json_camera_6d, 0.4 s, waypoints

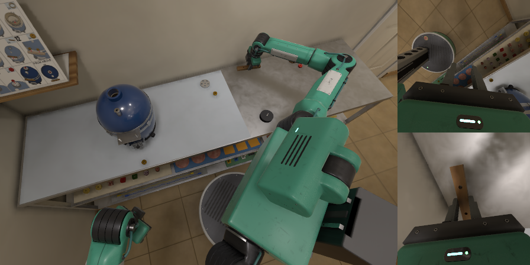R 315 -415 1160, -3 23 97, 16 96 -23, 23. L -196 302 620, 1 42 91, -84 -48 23, 35. Base. Camera 940, -1 -41 -91
{"right": {"position": [0.315, -0.415, 1.160], "rotation": [0.986, -0.152, 0.066, 0.163, 0.960, -0.226], "gripper": 0.023}, "left": {"position": [-0.196, 0.302, 0.620], "rotation": [-0.536, 0.768, -0.350, -0.844, -0.483, 0.231], "gripper": 0.035}, "base": [0.000, 0.000, 0.000]}

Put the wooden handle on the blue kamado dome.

{"right": {"position": [0.236, -0.349, 1.052], "rotation": [0.983, -0.169, 0.076, 0.183, 0.949, -0.257], "gripper": 0.000}, "left": {"position": [-0.196, 0.302, 0.620], "rotation": [-0.536, 0.769, -0.349, -0.844, -0.483, 0.231], "gripper": 0.035}, "base": [0.000, 0.000, 0.000]}
